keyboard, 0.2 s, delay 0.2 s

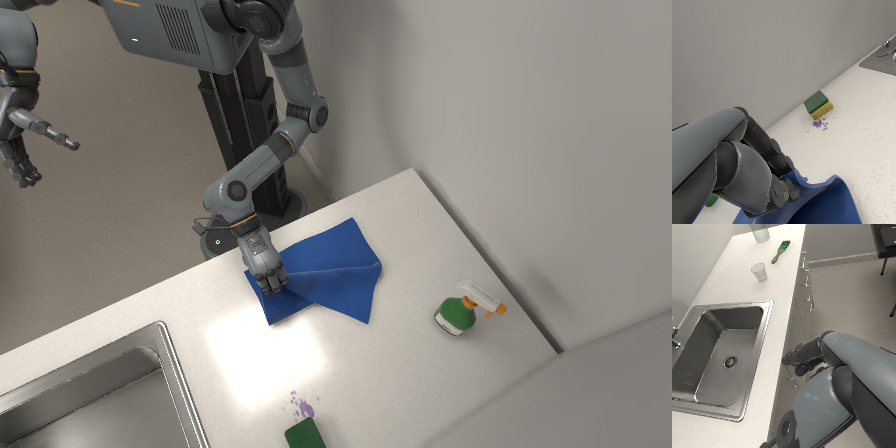R -517 627 465, 57 65 -51, -82 41 -40, 96, tips 17 -13 122, 29 106 124, 6 107 125, -18 107 121. L -125 867 314, 18 95 -27, -51 33 80, 0, tips 16 -36 124, 24 -51 125, 6 -51 126, -13 -48 121. Camera 1890, 2 88 48, 100 -3 0

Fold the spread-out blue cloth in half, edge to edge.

L> a11 f21 w20 k1 l1
